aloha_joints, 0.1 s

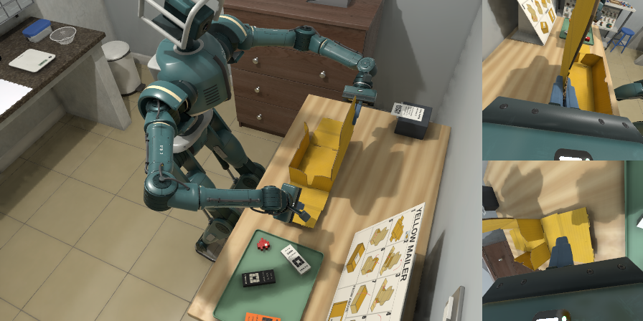R joints 92 62 -109 95 118 -44 22, 513 -236 97, 24 56 -79, 1 -82 -57, 0. L joints 72 40 -72 67 133 -67 -79, 578 123 177, 3 -88 -48, -100 -1 -4, 3. Torso joints 376. Base. Camera 727 -926 1153, -34 57 -75, 90 43 -8
[1.256, 0.695, -1.252, 1.162, 2.328, -1.168, -1.379, 0.02, 1.612, 1.079, -1.910, 1.667, 2.062, -0.761, 0.377, 0.00, 0.376, 0.000, 0.000, 0.000]

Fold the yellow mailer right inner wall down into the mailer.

[1.246, 0.696, -1.239, 1.148, 2.347, -1.181, -1.402, 0.00, 1.515, 1.129, -1.874, 1.556, 2.246, -0.782, 0.116, 0.03, 0.376, 0.000, 0.000, 0.000]
